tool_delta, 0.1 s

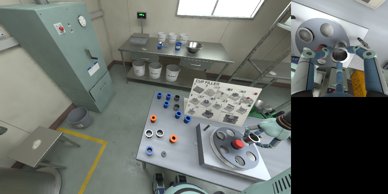R 572 524 180, -2 100 0, 89 1 -45, 44, tips 0 -28 146, 26 16 146, -27 16 146. Base. Camera 706, 0 75 66, 100 0 0

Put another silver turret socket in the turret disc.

R502505512499501500485t500525489i468483482m532480481 B500500500
